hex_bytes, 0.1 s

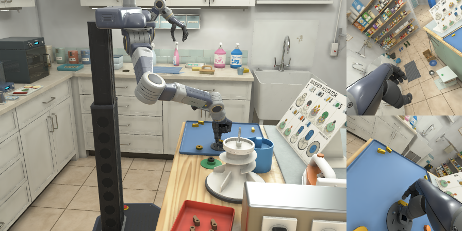R 208 603 1363, 0 100 0, 44 0 90, 6, tips 15 32 124, 15 63 126, 7 43 68, -10 40 61, -22 40 55. L 35 229 2023, 0 100 0, -100 0 -2, 40, tips 15 -19 124, 21 -74 125, 4 -75 125, -12 -75 122, -27 -77 109. Base. Camera 635, 0 34 94, 100 0 0

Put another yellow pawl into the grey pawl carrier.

82F82B79F8018027D7E807FF7E98008008008008008008008017FF80F80080080080080080080080080094E800800800800800800800800800800800800800800800800800800
